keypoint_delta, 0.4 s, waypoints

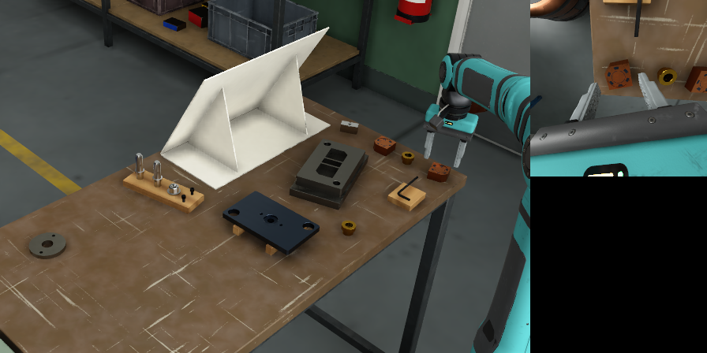R 476 953 1464, 0 100 0, -90 0 43, 61. Camera 1831, 3 58 82, 100 -6 0

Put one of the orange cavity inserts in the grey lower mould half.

R501530501499500499500500502
